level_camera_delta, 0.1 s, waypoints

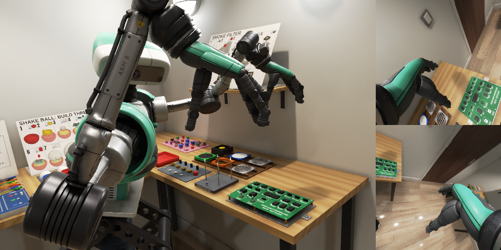R 54 102 471, 0 100 -1, 100 0 6, 96, tips 15 -12 123, 21 106 124, 4 106 125, -13 107 122, -28 104 102. L 298 149 916, 0 100 0, -100 0 -6, 96, tips 15 12 123, 21 -106 124, 4 -106 125, -13 -107 122, -28 -104 102. Base. Camera 486, -2 21 98, 100 9 0

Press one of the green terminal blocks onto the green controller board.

R500500500501500500500 L500500500500500500500m500501500 B500500500
